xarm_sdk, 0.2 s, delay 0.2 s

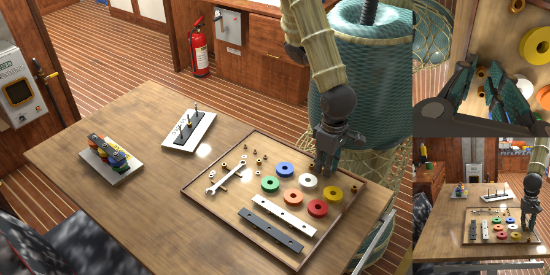R 445 180 884, 1 0 -100, 99 12 1, 24. Camera 1128 587 1653, -43 -63 -64, -78 62 -9
arm.set_servo_cartesian([445.0, 180.5, 883.7, 179.6, 0.3, 97.2])
arm.set_gripper_position(184)

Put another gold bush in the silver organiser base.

arm.set_servo_cartesian([445.2, 180.5, 883.5, 179.6, 0.3, 97.2])
arm.set_gripper_position(37)
